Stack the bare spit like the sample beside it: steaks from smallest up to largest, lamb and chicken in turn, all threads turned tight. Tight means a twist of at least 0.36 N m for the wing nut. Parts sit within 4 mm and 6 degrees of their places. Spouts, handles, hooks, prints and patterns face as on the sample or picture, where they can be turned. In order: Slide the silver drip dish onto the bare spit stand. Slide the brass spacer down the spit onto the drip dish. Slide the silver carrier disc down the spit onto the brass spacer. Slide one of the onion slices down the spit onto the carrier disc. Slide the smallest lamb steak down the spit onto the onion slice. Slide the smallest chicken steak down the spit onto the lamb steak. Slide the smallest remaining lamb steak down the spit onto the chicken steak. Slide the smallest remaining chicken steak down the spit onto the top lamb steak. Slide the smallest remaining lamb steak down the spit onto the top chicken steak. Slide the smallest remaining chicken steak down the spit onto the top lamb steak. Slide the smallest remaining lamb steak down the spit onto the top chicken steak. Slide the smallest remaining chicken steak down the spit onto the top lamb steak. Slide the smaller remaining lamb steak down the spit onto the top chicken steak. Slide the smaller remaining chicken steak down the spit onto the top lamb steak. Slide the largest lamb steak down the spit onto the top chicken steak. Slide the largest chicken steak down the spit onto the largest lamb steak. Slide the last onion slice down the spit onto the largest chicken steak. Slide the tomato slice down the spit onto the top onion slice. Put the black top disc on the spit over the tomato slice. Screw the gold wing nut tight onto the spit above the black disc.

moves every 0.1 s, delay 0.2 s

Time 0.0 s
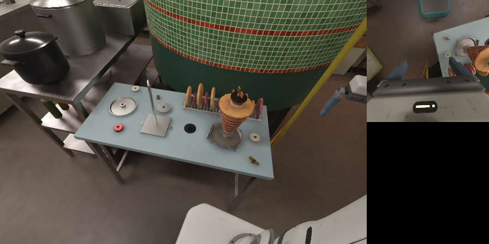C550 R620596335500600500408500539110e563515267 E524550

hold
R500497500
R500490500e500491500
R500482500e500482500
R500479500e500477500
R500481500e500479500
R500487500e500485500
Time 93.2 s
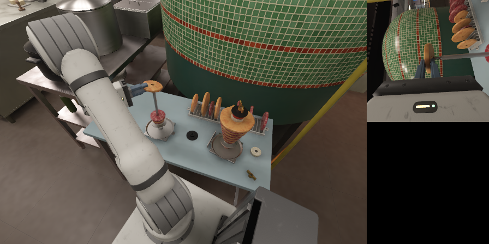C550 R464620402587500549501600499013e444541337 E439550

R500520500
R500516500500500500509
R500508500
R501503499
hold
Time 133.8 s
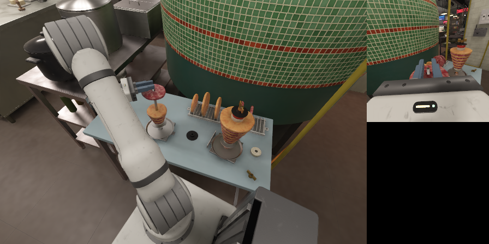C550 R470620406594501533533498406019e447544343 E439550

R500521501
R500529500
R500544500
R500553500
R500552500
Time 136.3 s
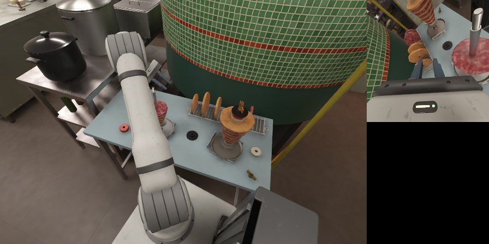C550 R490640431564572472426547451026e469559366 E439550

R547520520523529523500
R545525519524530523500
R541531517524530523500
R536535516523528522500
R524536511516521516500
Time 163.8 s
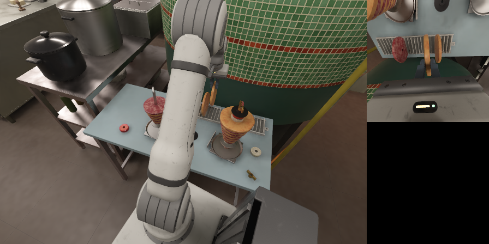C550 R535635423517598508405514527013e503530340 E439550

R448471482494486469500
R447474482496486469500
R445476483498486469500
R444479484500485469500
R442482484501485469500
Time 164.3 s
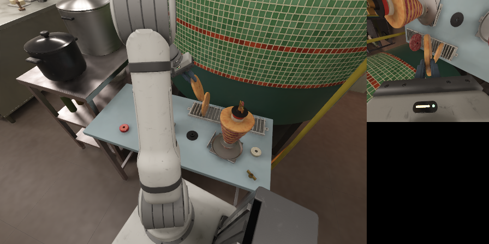C550 R505618413569572510428569499013e481525332 E439550

R441487484503485469500
R440491484506484469500
R439497484508484469500
R441503484509485472500
R453510487507489479500
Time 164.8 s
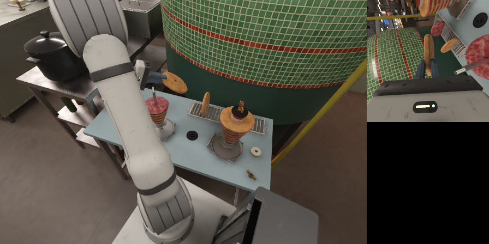C550 R477611405589528535474596492013e457531331 E439550

R468514491504494488500
R485510495502498495500
hold
hold
hold
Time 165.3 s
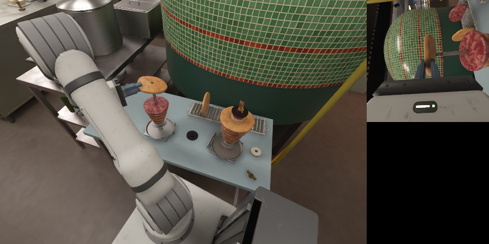C550 R458616400587499549501600499013e443540334 E439550

hold
hold
R501506500
R501514500
R501519500
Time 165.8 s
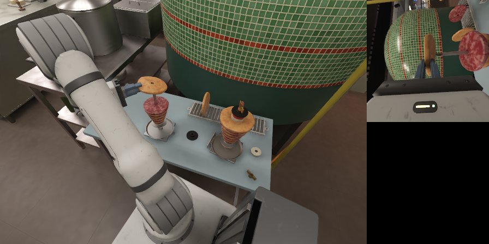C550 R458617400587500549500600499013e443540334 E439550

R501521500
R501521500
R500520500500500500509
R500513500
hold
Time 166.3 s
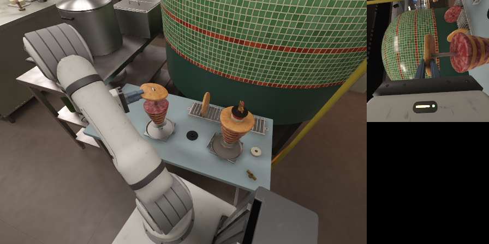C550 R458627400587500549501600499013e438547339 E439550

hold
R500500500
hold
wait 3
R491500495
R482498489499500499500
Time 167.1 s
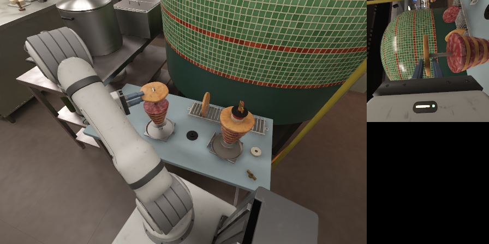C550 R458629400587500549501600499022e438548340 E439550

R478491487493500497500
R482483490486501494500
R492477495477502490500
R501475500468503486497
R507478503463503484500
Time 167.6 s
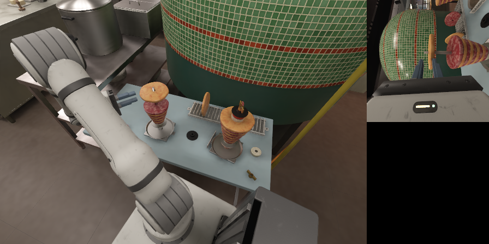C550 R450623395588502548509597480022e436544334 E439550

R511481505462503483500
R514484507462503482500
R516488509461503482500
R519492511461504482500
R522497513461504483500
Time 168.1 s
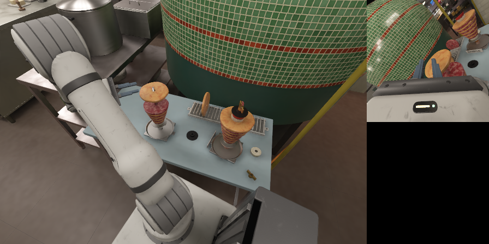C550 R456613398592504540531555422019e443539333 E439550

R525506515466503485500
R527514516473502488500
R521521512484501493500
R512524507
R505521502
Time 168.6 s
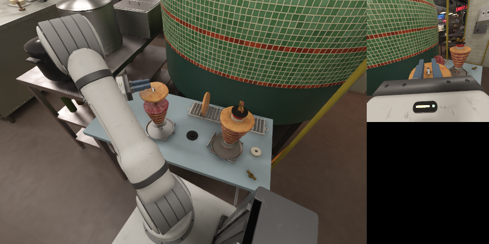C550 R468618405594502533533499406019e447543342 E439550

R501518500
R500522500
R500530500
R501538500
R501541500
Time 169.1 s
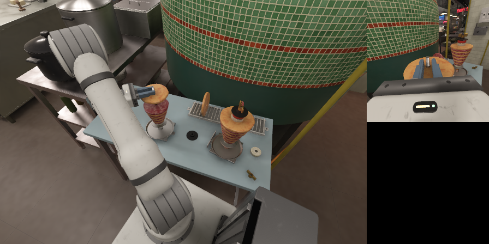C550 R469629406594501533533499406019e443551348 E439550

R501533500
R500523500
R500512500
hold
hold
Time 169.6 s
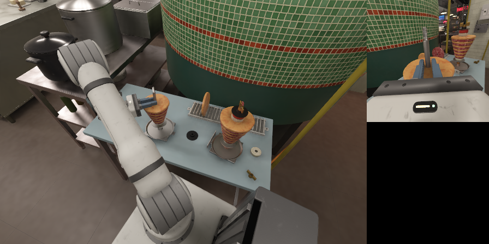C550 R469642406594501533533499406019e439560353 E439550

R492501497
R482496493
R472487490
R472475489500500500507
R484459491
R499448494
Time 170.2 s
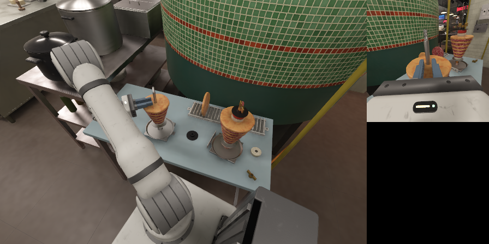C550 R462638403594501533533499406019e436557347 E439550

R519446498501502502500
R536453502503505504500
R548463504508512509500
R554472504514518514500
R558482504518524518500
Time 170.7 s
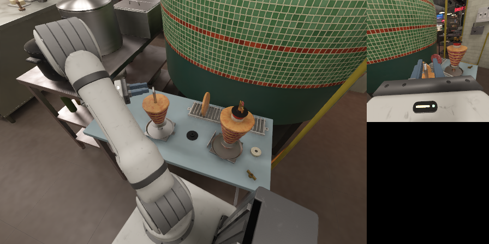C550 R469614402596505528528503404026e451538339 E439550

R560490504519526520500
R560497505519527520500
R559503506520527521500
R558509507520527521500
R557512507520526521500
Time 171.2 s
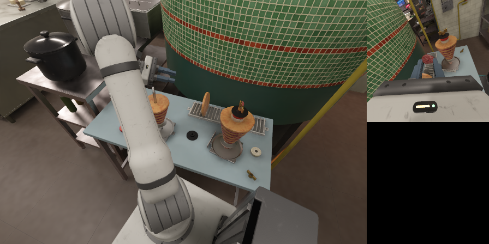C550 R500608404593535491477536409026e473531340 E439550

R556517508519526521500
R555520509519527521500
R553524510520527521500
R552526510520526520500
R550528511520526520500
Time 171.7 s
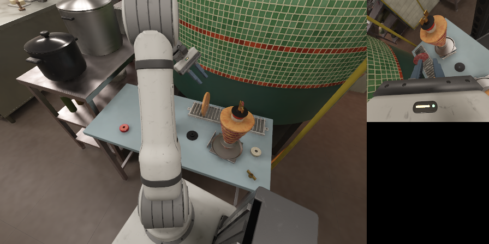C550 R530616408560574471424542450026e494532343 E439550

R549530512520526521500
R548532512520526521500
R547533512519526521500
R546535513518524519500
R546538513515520515500
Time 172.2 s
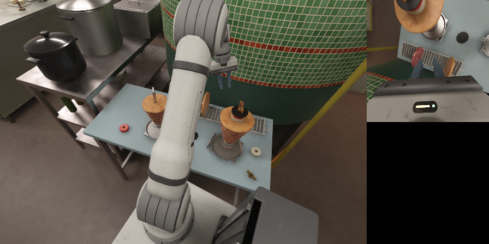C550 R556632415514598484401515506026e518539346 E439550

R545540511510513510500
R541540509505506505500
R531536507
R519529504
R508516502
